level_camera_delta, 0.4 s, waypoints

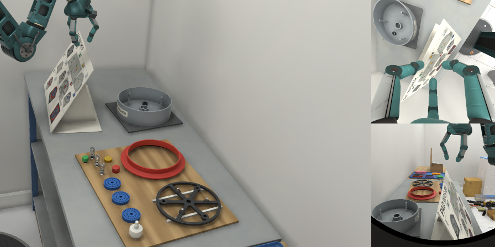R -309 602 1618, 8 99 7, -95 9 -28, 44, tips 0 -30 153, 26 15 152, -26 15 152. Base. Camera 945, 7 49 87, 99 -13 0

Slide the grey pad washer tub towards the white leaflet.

R501499598494498508500i500500500m500500500
